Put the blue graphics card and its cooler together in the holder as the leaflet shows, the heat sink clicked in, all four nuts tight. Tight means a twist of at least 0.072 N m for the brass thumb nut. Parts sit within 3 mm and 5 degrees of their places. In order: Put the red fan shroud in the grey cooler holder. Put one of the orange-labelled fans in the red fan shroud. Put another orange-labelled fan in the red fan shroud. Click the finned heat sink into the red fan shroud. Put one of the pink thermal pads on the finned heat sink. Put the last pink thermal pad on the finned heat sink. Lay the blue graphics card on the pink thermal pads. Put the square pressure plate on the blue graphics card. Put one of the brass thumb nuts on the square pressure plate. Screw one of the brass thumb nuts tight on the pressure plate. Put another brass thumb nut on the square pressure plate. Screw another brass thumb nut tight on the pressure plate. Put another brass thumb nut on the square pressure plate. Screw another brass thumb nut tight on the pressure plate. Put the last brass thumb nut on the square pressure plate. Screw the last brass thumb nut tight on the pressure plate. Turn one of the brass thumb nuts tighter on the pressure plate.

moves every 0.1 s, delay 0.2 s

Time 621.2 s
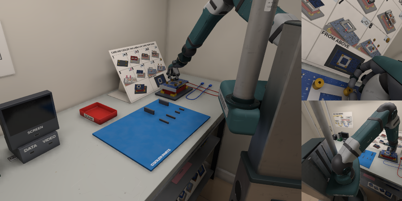C526 R537604540500600500455499589000t512536607i522557608m506544570e581488461

R498500498t506504498i500496498
Rt506501499i500499499
Rt506498500i499504500
Rt506496500i499505500
Ri499504500
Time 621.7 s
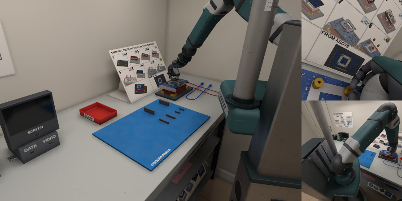C526 R537604539500600500455500589000t513535606i519557608m506544570e581488461

hold
R503500502i501501500
Rt499500500
Rt499500500i499500500
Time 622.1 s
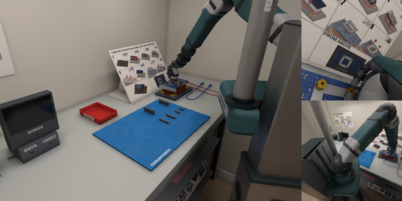C526 R536604539500600500454500589007t519531606i518562608m506544570e580488461

Rt499499500i499501500m500500503
Ri499502500m500500504
Rm500500502
R500499499m500500502
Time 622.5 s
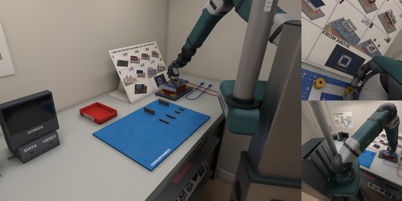C526 R536604539500600500455500589007t518531606i518562608m506544571e581488461

R499498499
hold
R500499500
R500500500
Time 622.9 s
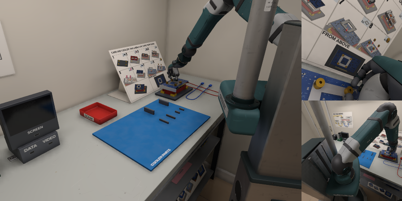C526 R536603539500600500455500589009t518530606i518564608m506543574e581487461

hold
Rt500502500i501497499
Rt500505500i501494499
hold
Ri500495500
R500499500t500497500i500496500
Rt500497500i499500500
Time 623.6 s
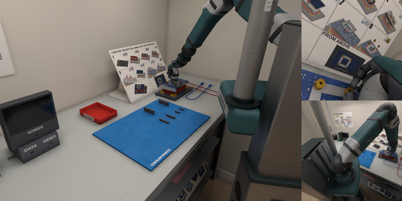C526 R536603539500600500455500589003t518534606i519559607m506543574e580487461

Rt500500499i500499499m500500499
Rt500503499i500498498m500500497
Rt500504498i501496498
Rt500503499m500500497
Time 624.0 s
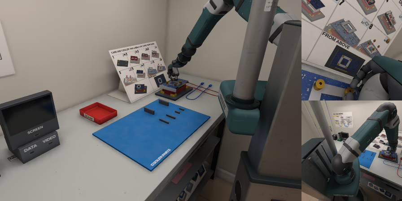C526 R536603539500600500455500589003t518532606i518558607m506543574e581487461

Rt500503499m500500497
Rm500500497
Rt500503499i500495499m500500497
Rm500500497
hold
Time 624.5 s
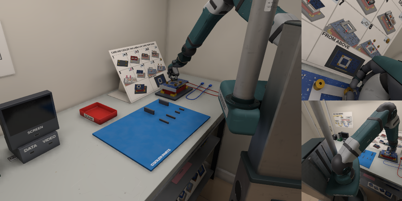C526 R536603539500600500455500589002t518534606i519558607m506544569e581487461

Rt500504498m500500497
hold
hold
Ri501496498m500501498
hold
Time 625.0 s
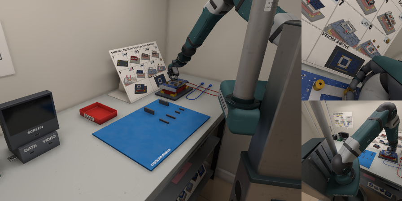C526 R536603539500600500455499589002t518534606i518557608m506544565e581487460

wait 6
Ri500497498m500500501
Rt500499500i500503500m500500502
Rt500498500i501505500m500500503
Rt497498500i503504500
Rt494499500i507501500m500500502
Rt491501500i509497500m500500502
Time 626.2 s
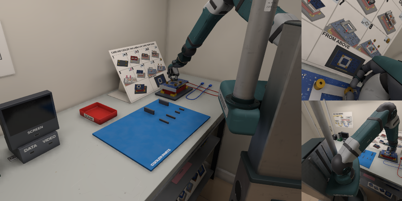C526 R536603539500600500455500589005t518533606i519561608m506545565e581487461

Rt492502500
Rt496503500i502495500m500500502
R500500500t502505499i498494499
Rt505507499i496492498
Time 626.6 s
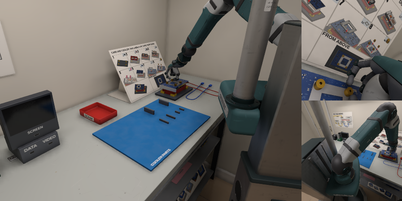C526 R536603539500600500455500589003t508534606i528559608m506544568e581487461

Rt505506499i496494498m500500501
Rt505504499
Ri496496497
Rt506504498i496496497
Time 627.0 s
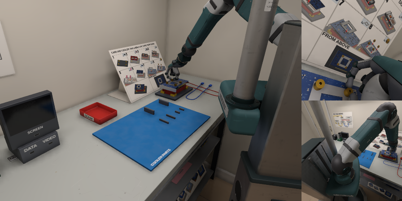C526 R536603539500600500455499589000t510537607i526555608m506544569e581487460

Rt507503498i496496497
Rt508504498i496496497
Rt509504497i496496497m500500501
R502501501t509505497
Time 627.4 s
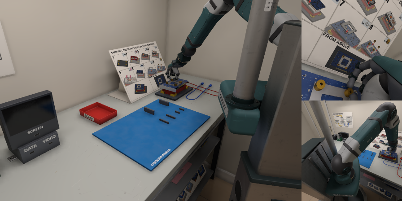C526 R536603539500600500454500589000t510535607i523556609m506544569e580487460

hold
Rt504499500i499500499
Ri498503499
Rt501498499i498505499
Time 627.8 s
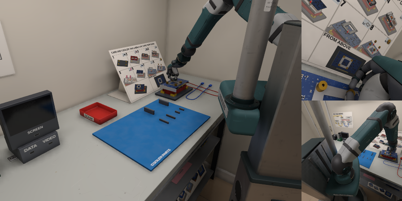C526 R535603539500600500454500589002t518534607i519557609m506544570e580487460

Rt499498500i501504500
Rt494499500i505501500
R499499500t491501500i509498500
Rt490502500i509496500
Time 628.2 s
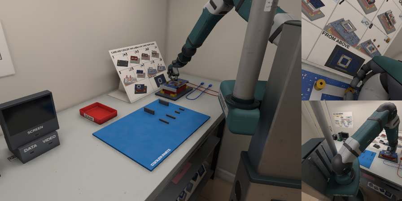C526 R536603539500600500455500589006t519532606i519562608m506544570e581487461

Rt494503500i505496500
Rt499504499i500494499
Rt503507499i496493498
Rt505507498i496493498
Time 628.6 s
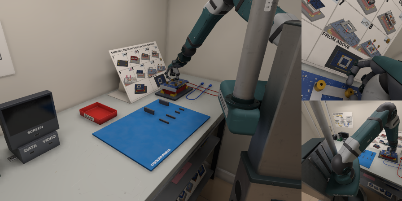C526 R536603539500600500455500589002t508534606i528558608m506544570e580487461

R500500500t505505499i497496499
Ri497496498
Rt506504498
Rt507504497i496497497
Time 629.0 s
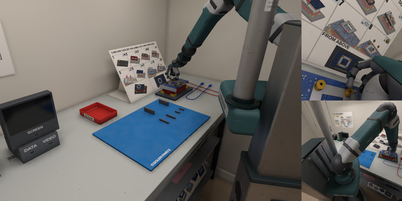C526 R536603539500600500455499589000t509536607i526554608m506544570e581487460

Rt508504497
Rt509504497i496496497
Rt508505498i496496498
R502501502t506505498i497495497
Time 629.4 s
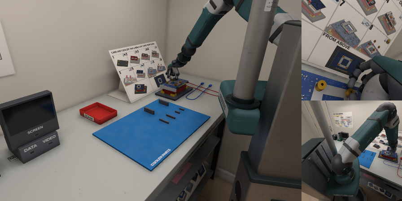C526 R536603539500600500454500589000t512535606i523557609m506544570e580487460

Rt506505497
Rt502503498i500497498
R504500501t502500499i500502499
R504500501t501498499i499505500
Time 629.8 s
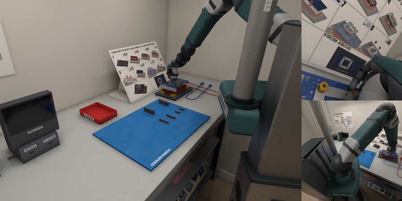C526 R535603539500600500454500589002t518534607i518557608m506544570e580487460

Rt501497500
hold
Rt499499500i500501500
R499500499i501501500
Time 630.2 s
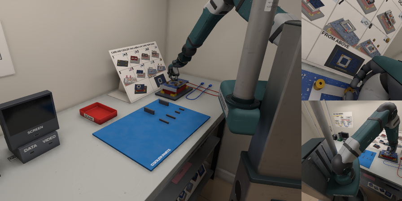C526 R537603539500600500455500589006t519532606i518561608m506544570e581487461

R499500499t501500500i500501500
Rt500499501m500500502
Rt499499501i499501500m500499504
hold
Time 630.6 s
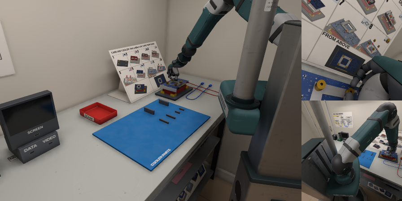C526 R536603539500600500455500589007t519531606i518562608m506544570e581487461

R501494501t498490500i499510500
R501482501t497482506i497521508
R500468500t497484508i498519508
R500457499499500499500t497487507
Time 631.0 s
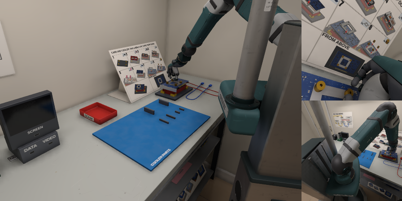C526 R536602539500600500455500589015t517526607i517568608m506543574e581487460

R500451500
R500450501
R501455501t500499501
R501465500500500500500t501500500
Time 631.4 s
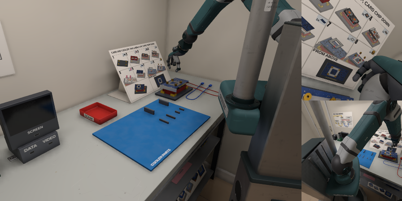C526 R536584539500600500454500589039t514510615i515584616m506543574e584478454

R500477500t501500500
R500490500
hold
R500500500
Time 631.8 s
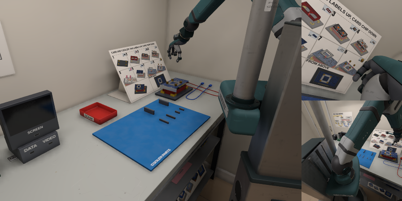C526 R536571539500600500454500589039t515509615i515584616m506543574e587472449

hold
hold
hold
hold
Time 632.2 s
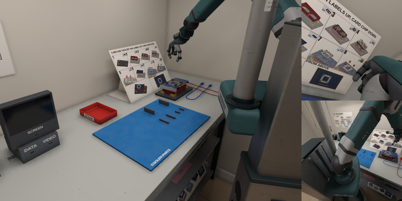C526 R536571539500600500454500589039t515509615i515584616m506543574e587471449

R500500500
hold
hold
hold
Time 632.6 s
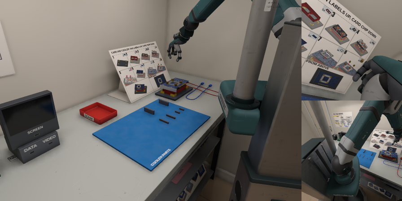C526 R536571539500600500454500589039t515509615i515584616m506543574e587471449

done
